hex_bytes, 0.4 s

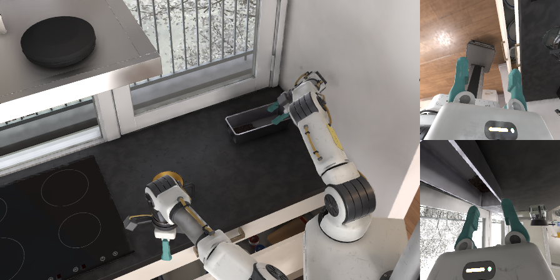R 215 1242 1294, -64 77 1, 20 18 -96, 40. L -112 1069 668, 0 100 0, 11 0 99, 72. Camera 1355, -1 73 69, 100 1 0

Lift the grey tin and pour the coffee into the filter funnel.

8197F385E80C7B17D471C800800800800800800000
